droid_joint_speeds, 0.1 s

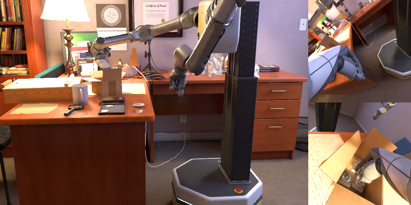R joints 64 39 -62 58 109 -83 -94, 686 -226 834, 2 -5 -100, -49 87 -5, 2, tips 17 40 134, 24 58 136, 7 58 135, -11 57 131. L joints 66 101 -127 129 -35 14 68, 299 329 861, 0 0 -100, -17 98 0, 0, tips 19 -45 118, 20 -55 119, 7 -48 71, -11 -45 63. Torso joints 745. Camera 516 1695 1186, -7 -97 -25, -100 7 0

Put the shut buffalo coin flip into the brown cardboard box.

[-0.06, -0.17, 0.01, -0.26, -0.08, 0.03, -0.16, 1.00, 0.000, 0.000, 0.000, 0.000, 0.000, 0.000, 0.000, 0.000, 0.000, 0.000, 0.000, 0.000, -0.01, 0.00, 0.00, 0.00, 0.01, 0.00, -0.01, 1.00, -0.018, 0.061, 0.044, -0.014, -0.054, 0.045, 0.000, 0.000, 0.000, 0.000, 0.000, 0.000, 0.001]
